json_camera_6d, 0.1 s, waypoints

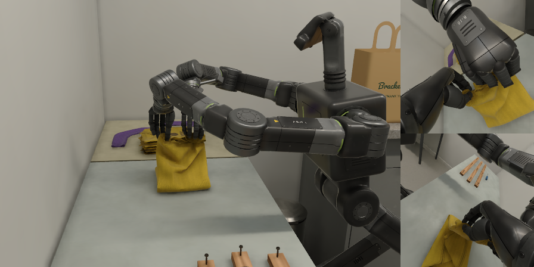R -8 3 1332, -1 95 30, 15 29 -94, 0, tips 16 44 122, 22 58 126, 4 56 125, -13 51 122, -27 53 109. L -109 9 1311, -1 95 32, 19 32 -93, 1, tips 15 -42 122, 20 -57 125, 4 -58 125, -13 -53 122, -28 -54 109. Base. Camera 587, 1 -95 -31
{"right": {"position": [-0.008, 0.003, 1.332], "rotation": [0.989, -0.039, 0.145, 0.150, 0.295, -0.944], "gripper": 0.000, "thumb": [0.016, 0.044, 0.122], "index": [0.022, 0.058, 0.126], "middle": [0.004, 0.056, 0.125], "ring": [-0.013, 0.051, 0.122], "little": [-0.027, 0.053, 0.109]}, "left": {"position": [-0.109, 0.009, 1.311], "rotation": [0.982, -0.050, 0.181, 0.187, 0.318, -0.929], "gripper": 0.001, "thumb": [0.015, -0.042, 0.122], "index": [0.020, -0.057, 0.125], "middle": [0.004, -0.058, 0.125], "ring": [-0.013, -0.053, 0.122], "little": [-0.028, -0.054, 0.109]}, "base": [0.000, 0.000, 0.000]}

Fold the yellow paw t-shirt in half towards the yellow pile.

{"right": {"position": [-0.010, 0.007, 1.342], "rotation": [0.988, -0.038, 0.150, 0.154, 0.295, -0.943], "gripper": 0.000, "thumb": [0.017, 0.059, 0.115], "index": [0.020, 0.044, 0.120], "middle": [0.004, 0.050, 0.122], "ring": [-0.013, 0.052, 0.122], "little": [-0.027, 0.054, 0.109]}, "left": {"position": [-0.111, 0.014, 1.322], "rotation": [0.984, -0.050, 0.173, 0.180, 0.324, -0.929], "gripper": 0.000, "thumb": [0.017, -0.059, 0.115], "index": [0.021, -0.046, 0.121], "middle": [0.004, -0.052, 0.122], "ring": [-0.013, -0.052, 0.121], "little": [-0.027, -0.055, 0.109]}, "base": [0.000, 0.000, 0.000]}
